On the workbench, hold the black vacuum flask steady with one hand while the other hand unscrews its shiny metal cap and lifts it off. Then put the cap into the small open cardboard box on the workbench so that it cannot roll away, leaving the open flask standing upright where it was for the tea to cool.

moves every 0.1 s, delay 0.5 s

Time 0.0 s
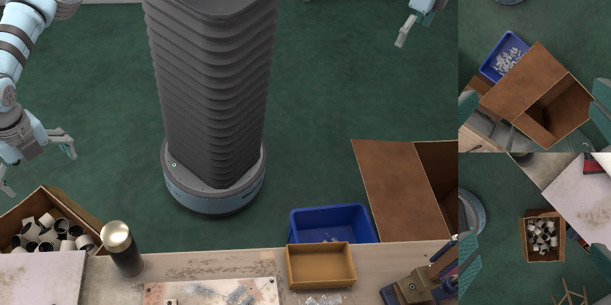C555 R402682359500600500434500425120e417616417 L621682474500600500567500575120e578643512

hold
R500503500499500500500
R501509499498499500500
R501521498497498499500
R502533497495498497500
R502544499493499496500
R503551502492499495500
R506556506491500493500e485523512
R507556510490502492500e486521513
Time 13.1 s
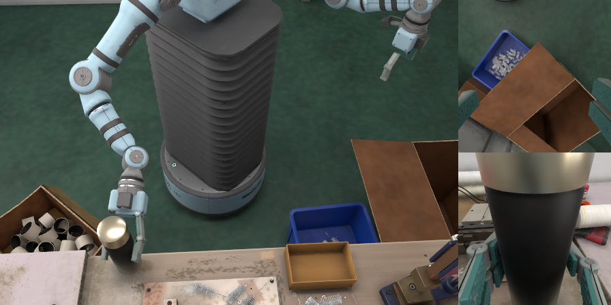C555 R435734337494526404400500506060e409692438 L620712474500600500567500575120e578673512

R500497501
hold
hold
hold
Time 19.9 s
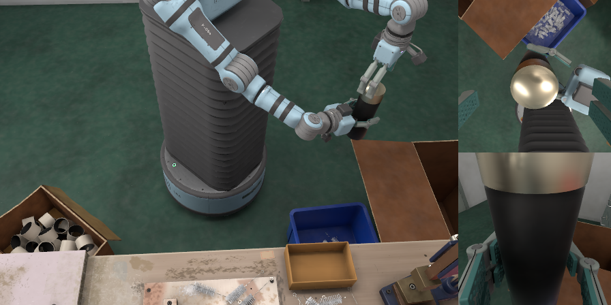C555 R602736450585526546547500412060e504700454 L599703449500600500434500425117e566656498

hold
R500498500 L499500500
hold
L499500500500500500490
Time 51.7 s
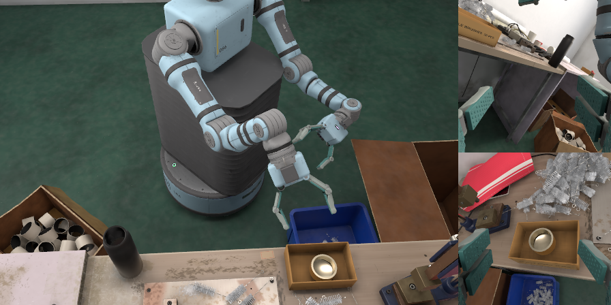C555 R544718354541560431409536478100e493728423 L559752425434500425435450558095e558750513

done
